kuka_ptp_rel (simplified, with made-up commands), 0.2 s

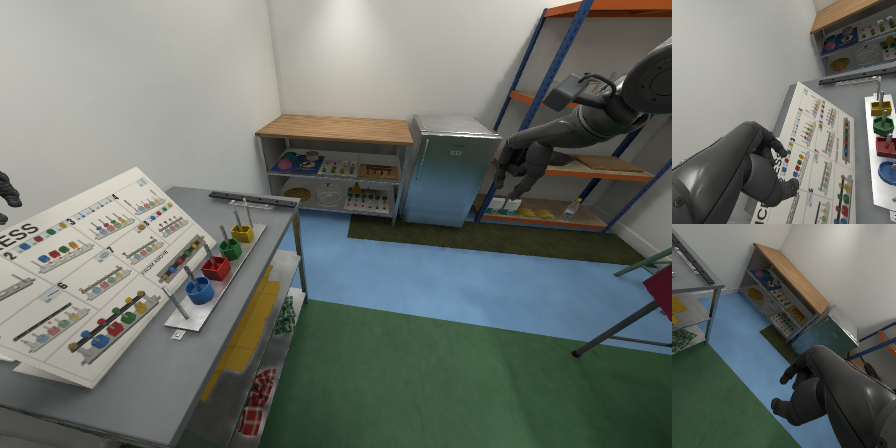R joints 140 71 -104 103 -89 82 -148, 474 -370 323, 0 0 -100, 100 0 0, 12, tips 14 28 125, 15 66 126, 6 43 74, -10 41 66, -22 39 60. L joints 95 73 -46 95 70 -102 38, 469 475 328, 3 -7 -100, -91 -42 0, 21, tips 15 -22 124, 15 -71 125, 6 -43 74, -10 -40 66, -21 -39 60. Torso joints 229. Base. Head -6 33. Camera 132 -9 529, 78 -8 -62, -10 -100 1

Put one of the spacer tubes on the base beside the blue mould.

R: PTP_REL {A1 -0.17, A2 0.06, A3 -0.10, A4 0.09, A5 -0.09, A6 -0.17, A7 0.04}
L: PTP_REL {A1 0.21, A2 1.98, A3 -0.41, A4 -6.15, A5 -1.26, A6 2.24, A7 -4.87}
L: GRIP(21.0)
SET_torso({t1 1.2})
